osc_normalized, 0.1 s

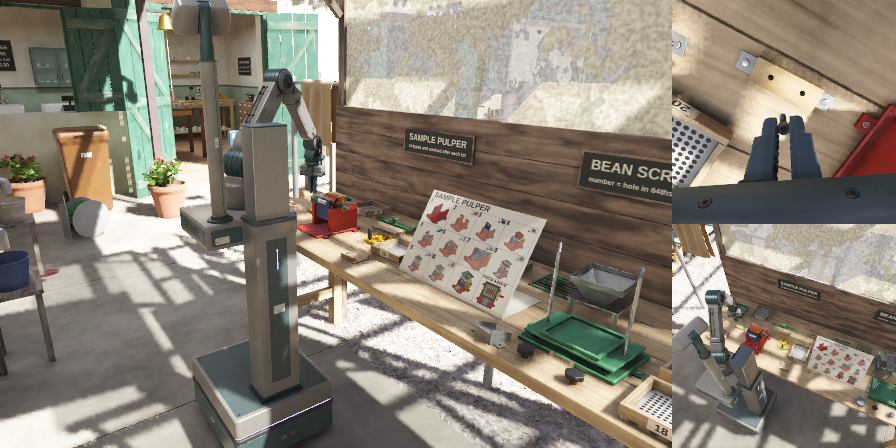R 248 -430 119, 0 -1 -100, -84 -55 0, 9. Base. Camera -1581 695 652, 78 -54 -31, -57 -82 0

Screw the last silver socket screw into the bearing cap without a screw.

[-0.056, 0.023, 0.038, -0.001, -0.004, 0.239, 1.00, 0.000, 0.000, 0.000]
